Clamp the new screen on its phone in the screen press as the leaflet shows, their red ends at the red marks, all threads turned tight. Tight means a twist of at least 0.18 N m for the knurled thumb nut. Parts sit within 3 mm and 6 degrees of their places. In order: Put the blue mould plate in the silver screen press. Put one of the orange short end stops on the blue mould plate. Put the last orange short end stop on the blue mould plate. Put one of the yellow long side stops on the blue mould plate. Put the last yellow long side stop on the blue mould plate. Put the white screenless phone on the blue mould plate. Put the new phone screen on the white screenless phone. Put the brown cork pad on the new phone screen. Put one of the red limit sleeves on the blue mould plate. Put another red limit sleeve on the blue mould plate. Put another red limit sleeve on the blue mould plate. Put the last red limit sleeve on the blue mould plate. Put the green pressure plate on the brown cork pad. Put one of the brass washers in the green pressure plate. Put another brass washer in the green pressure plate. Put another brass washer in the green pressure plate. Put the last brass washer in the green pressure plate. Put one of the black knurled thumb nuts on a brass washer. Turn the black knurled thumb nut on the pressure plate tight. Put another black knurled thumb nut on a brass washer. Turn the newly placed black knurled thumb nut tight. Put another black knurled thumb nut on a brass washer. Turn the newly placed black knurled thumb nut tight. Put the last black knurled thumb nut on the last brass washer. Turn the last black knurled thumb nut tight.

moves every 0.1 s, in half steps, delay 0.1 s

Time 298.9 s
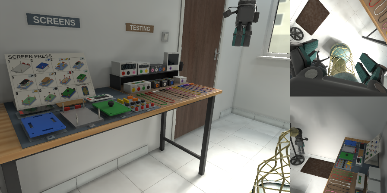C517 R600503453500600500533500594112e671385529

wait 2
R500500503 B500500501
B500500502
B500500503
R500500503500502500500 B500500504
R501500504 B500500506
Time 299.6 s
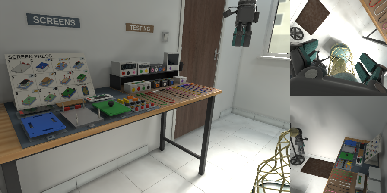C517 R600503453500600500533500594112e670385529

R501500507 B500500507
R499500508500502500500 B500500507
R499498511 B500500508
R500498513500502500500 B500500509
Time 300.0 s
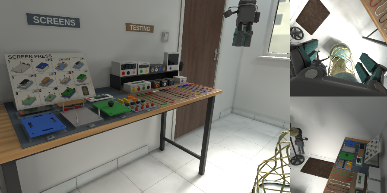C517 R600503452500600500532500595111e670385528

R500500516500504500500 B500500510
R500500516500504500500 B500500511
R498500517500504500500 B500500512
R498500520500504500500 B500500513
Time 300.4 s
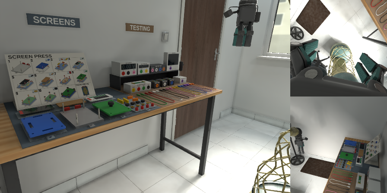C517 R600503451500600500532500595112e669384528

R499500521500504500500 B500500513
R498500523500504500500 B500500514
R499500524500506500500 B500500516
R499500524502506499500e505498516 B500500516
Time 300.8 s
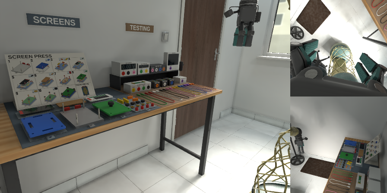C517 R600503451500600499531501595112e667384528

R499500527503506500500e507498518 B500500517
R497500531501506502500e509498518 B500500518
R497498531500506500500e509496518 B500500519
R497498531500506500500e509496518 B500500519
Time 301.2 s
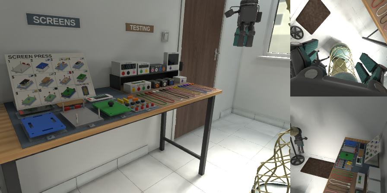C517 R600504450500600500530500595111e665384529

R498500532500508500500e511496520 B500500519
R498500535500508500500 B500500520
R498498535500508500500 B500500521
R498500535500508500500 B500500521
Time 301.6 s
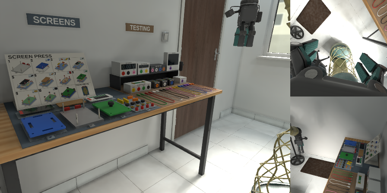C517 R600503449500600500530500595112e664383529

R496500537500508500500 B500500522
R497500538502508499500 B500500523
R497500541502508499500e510498525 B500500523
R497500541501508502500e511498527 B500500523
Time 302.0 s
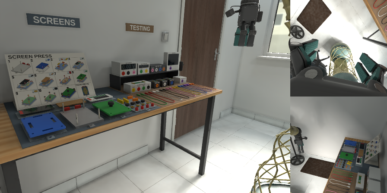C517 R600503448500600499530501596112e662382529

R497500541501510502500 B500500523
R498498542500510500500 B500500524
R497498541500508500500 B500500524
R494500543500508500500 B500500525
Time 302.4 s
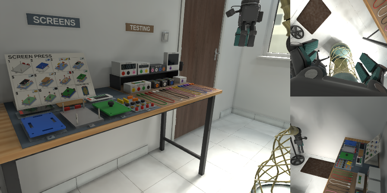C517 R600503448500600500529500596112e660381530

R495500545502510499500 B500500525
R497500544502510499500e513498528 B500500524
R497500544501510502500e512498531 B500500525
R495500545501510502500 B500500525
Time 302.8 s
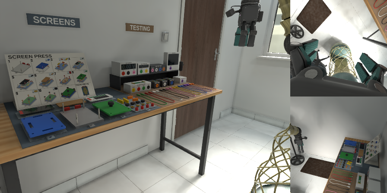C517 R600503447500600500529500596112e657381530

R497500544500510500500 B500500525
R497498544500510500500 B500500525
R498498545500510500500 B500500525
R495500545502510499500 B500500524
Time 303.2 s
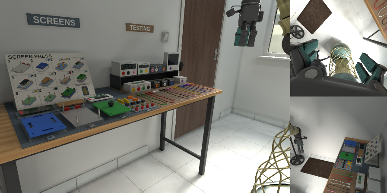C517 R600503447500600499529501596112e655380531

R495500545502510499500e512500531 B500500524
R495500545501510502500e514500533 B500500525
R497500544501508502500e517498530 B500500524
R497498544500508500500 B500500524
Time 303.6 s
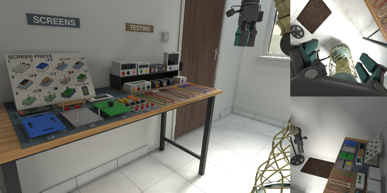C517 R600503447500600500529500596111e653380532

R497498544500510500500 B500500524
R497500544502510499500 B500500523
R497500541502510499500 B500500523
R497500541501510502500e517502530 B500500522
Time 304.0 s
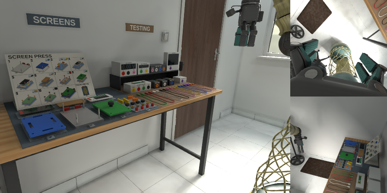C517 R600503447500600500529500596112e652379533

R497500541501508502500e509506539 B500500522
R497498541500508500500e497514551 B500500522
R494500541500508500500e488520558 B500500521
R496500539502508499500e482528563 B500500520
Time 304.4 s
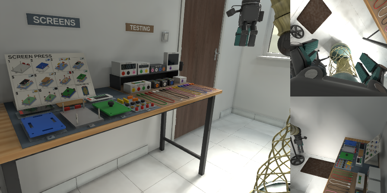C517 R600503447500600500529501596112e648381537

R497500538502508499500e477534567 B500500520
R499500537500508500500e477536567 B500500519
R498500535500508500500e478536564 B500500518
R496500534501508502500e477538560 B500500518
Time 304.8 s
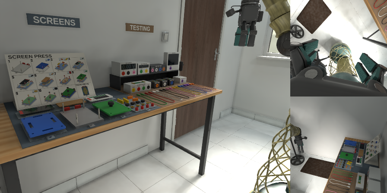C517 R600503448500600500529500596111e639388546

R498500532501508502500e477540557 B500500517
R498500530500506500500e480540555 B500500516
R497500531500506500500e483540552 B500500515
R497498531502506499500e482540548 B500500515
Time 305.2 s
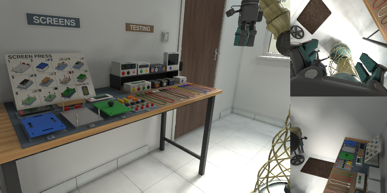C517 R600503448500600499529501596112e629397554

R499498527502506499500e484538544 B500500514
R499500524500506500500e486536540 B500500513
R499500524500506500500e487536538 B500500512
R499500524501506502500e488534536 B500500511
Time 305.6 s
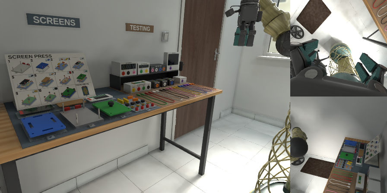C517 R600503449500600500530500596111e622406560

R499500521e490532532 B500500510
R498500520500504500500e493530529 B500500509
R499500518500504500500e493528526 B500500508
R500498516500504500500e493524523 B500500507
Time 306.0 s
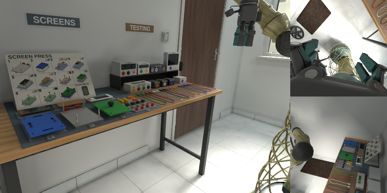C517 R600503449500600500530500595112e616413564

R499498514500504500500e495522519 B500500507
R499500511e495518517 B500500506
R502500512502502499500e496516514 B500500504
R500500510e499512511 B500500503
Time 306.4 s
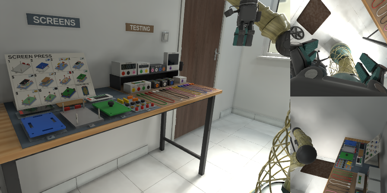C517 R600503450500600500531500595111e613418566

R501500507500502500500e500510510
R499500506e501506507 B500500501
R501498504e499504506
R503500503500502500500
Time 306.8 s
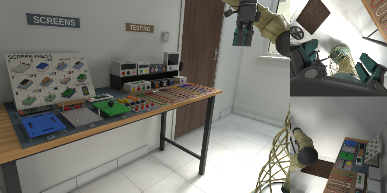C517 R600503451500600500531500595112e612420568

R501500502
hold
R500500500
hold
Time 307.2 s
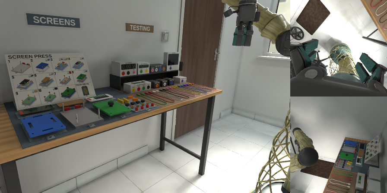C517 R600503452500600500532500595112e612421569

hold
hold
B505500503
B514500508
B525500515
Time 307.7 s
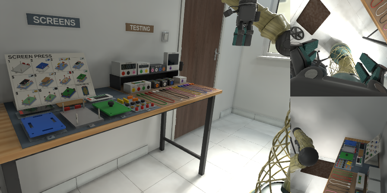C517 R599503451500600499532501595112e611421568

B535501521
B544501526
R499500496 B552501529
B558502533
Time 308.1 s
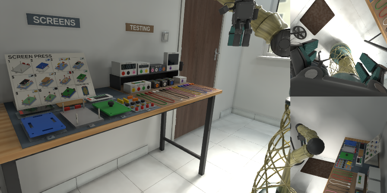C517 R588503434500600500526500597112e593421552

B563502537
B566502537
B566502538
B565502538
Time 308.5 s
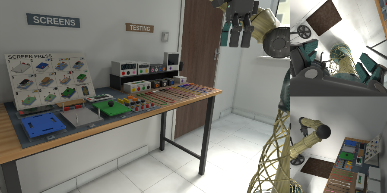C517 R567504398500600500514500599112e562421519

R504498499 B563502536
B558502533
B552502530
B544501525
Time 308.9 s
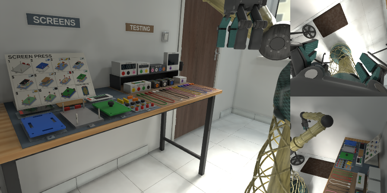C517 R554504364501600500503500600111e535421484

B533501518
B523501514
R504498505 B512501507
B506501499
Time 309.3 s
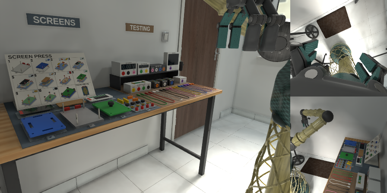C517 R549504347501600500498500600112e522421462

B506500490
B512500479
R497500500 B519500468
B525500458
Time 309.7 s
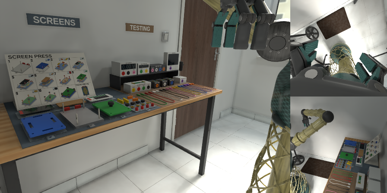C517 R545503349500600500502500600111e521421463

B531499447
R501500502 B536498437
B540498431
B544497427
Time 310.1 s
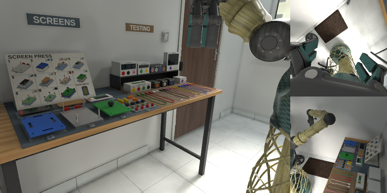C517 R529503360500600500518500598111e524421476

R500500500 B546497422
B548496421
B548496422
B547496423
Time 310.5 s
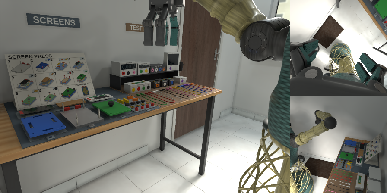C517 R509503380500600500541500591112e532421493

B546497426
B544497430
B540497433
B536497441
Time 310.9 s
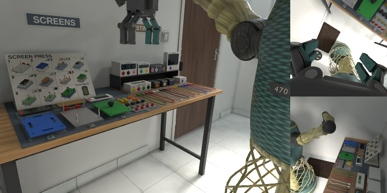C517 R496504402500600500560500580112e543421508

B531498452
R500498497 B525498462
B519499470
B512499481
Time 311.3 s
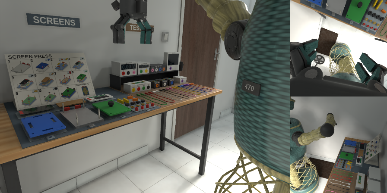C517 R489504418500600499571500570112e553421517

R503498497 B506499491
R502500496
hold
hold
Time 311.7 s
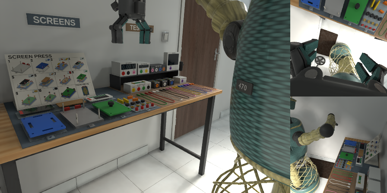C517 R488504420500600499573500569111e554421518

R500498500
hold
hold
R493496498e492510506
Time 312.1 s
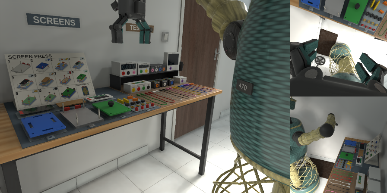C517 R488503420500600500573500569112e555421518

R481498502498500501500e483526514
R451522506495500507500e468542518
R424548510492502509500e459542513
R408564513490502510500e457536507
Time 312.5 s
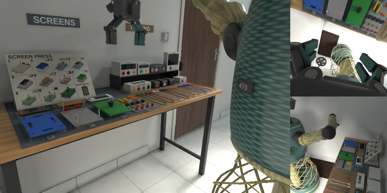C517 R483505421498600498573503569112e551426520

R404568511490502510500e456532502
R404570511492502512500e455530498
R400572514490502513500e455532498
R399570515490502513500e455532498
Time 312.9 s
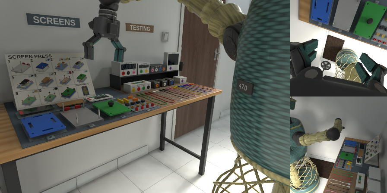C517 R463520424491599491573512567111e540433520

R400570514490502513500e454532494
R399570512490502513500
R399570512490502513500e451518481
R402570512490502513500
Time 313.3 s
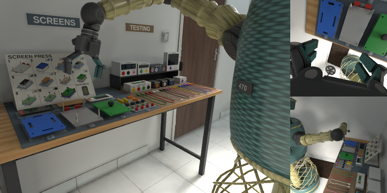C517 R438537428482597483573524564112e529440519

R402570512491502515500
R408564513490502513500e452538488
R416558511490502513500e457542491
R431548510493502511500e464536490
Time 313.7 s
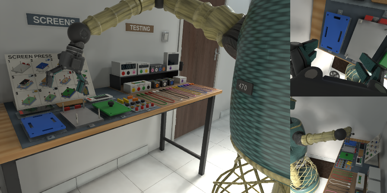C517 R417552432474594477571534561112e517446514

R447536507493500508500e472528491
R464524503e482518494
R478512502498500504500e489510496
R490504500
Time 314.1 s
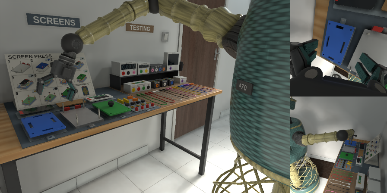C517 R407560433470592474570540560112e511452512

R497500500500502503500
R500498497
hold
hold
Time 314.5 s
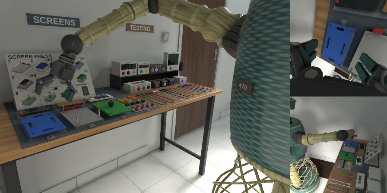C517 R406560434469591474570541559112e510452512

hold
hold
hold
R500498497
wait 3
R503510497500498500460
R506524498500498500460
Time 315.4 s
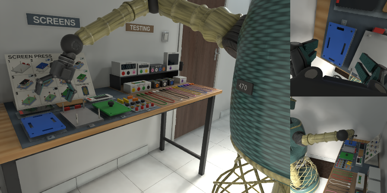C517 R406560433469591474569541559112e510452512

R509534498500500500460
R510538497500500500460e490514498
R510542497500498500460
R510544497500498500466
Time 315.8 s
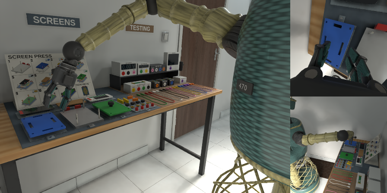C517 R408568433469591474569541560048e508454511

R510542497
R510540497
R503534495e486518496
R497528493e485518494
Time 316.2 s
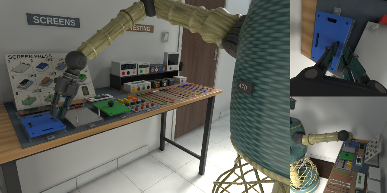C517 R410577432469591473569541560023e505456510

R495522494e487512493
R496510495e492502493
R500504497e496500495
Re499500498
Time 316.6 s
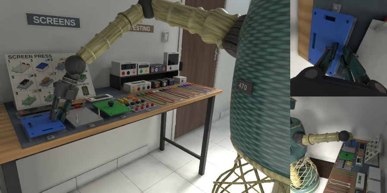C517 R409581431469591473569541560023e503459509

hold
hold
R502502499500500500477
hold
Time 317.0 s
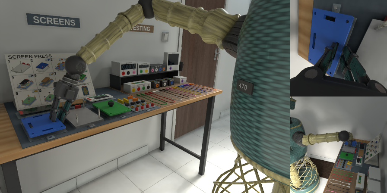C517 R409581431469591473569541560023e503459509

hold
hold
hold
hold
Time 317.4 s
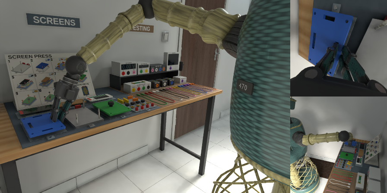C517 R409581431469591473569541560015e503459509

hold
R499500498
R500494500
R503476503
R508454507
R521442516500500500500
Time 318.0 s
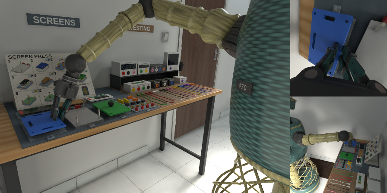C517 R409579432469591473569541560015e504458509

R534442529
R545458540e567502554
R551476547e571516559
R554490551e572520557
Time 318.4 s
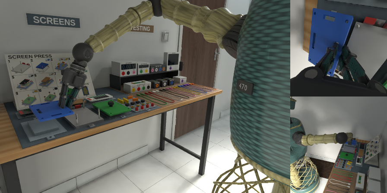C517 R418568439469591473569541560015e515455517

R556496550e574524556
R551498544e565530548
R544502539e560532542
R534504532
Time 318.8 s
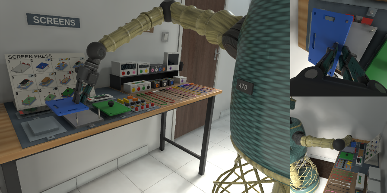C517 R429567449470591473569541560015e531461529

R527504524
R517502515
R512500508
hold
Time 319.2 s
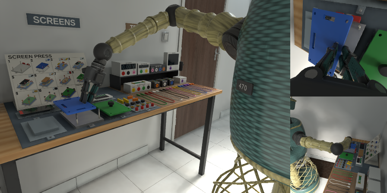C517 R434568454470591473569541560015e539466534

hold
hold
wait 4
R503498500
R504498502
